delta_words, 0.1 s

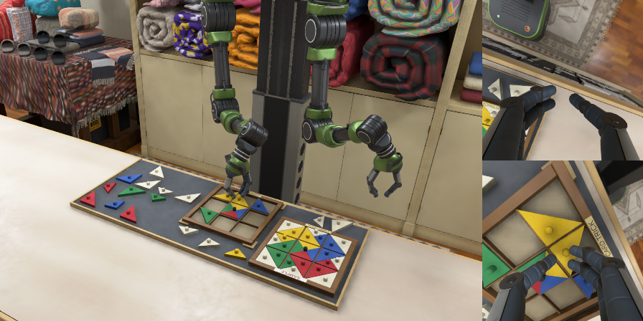R 13 850 1314, 3 100 3, 83 -4 55, 17, tips 0 -18 146, 12 19 147, -12 14 146. L 500 772 1225, 0 100 0, 98 0 -19, 20, tips 0 19 146, 12 -18 146, -12 -18 146. Base. Camera 1809, 1 48 88, 100 -3 0

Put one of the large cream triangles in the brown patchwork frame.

R left 47 up 21 away 13 cw 9 tipleft 1 open 3t500499500i500499499m500503500 L right 0 open 1t500500500i500499500m500499500 B500500500
